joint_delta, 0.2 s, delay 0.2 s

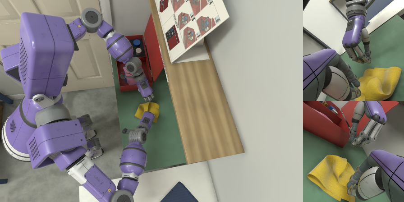R joints 77 71 -78 124 33 -30 30, 465 -171 59, 27 7 -96, 70 67 24, 0, tips 15 44 124, 21 53 125, 4 52 124, -12 51 122. L joints 123 26 -119 97 -58 16 134, 504 -60 105, 17 -19 -97, -4 98 -20, 0, tips 15 -38 124, 21 -54 125, 4 -51 126, -13 -51 122. Torso joints 422. Base. Camera 259 -389 1113, 24 28 -93, 89 -43 11

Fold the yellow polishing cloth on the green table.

R504468478478458499533500t500503499i500497499m500499500r500500500 L440475514449495489462500t501489497i500508498m500504498r500500500 B500500500
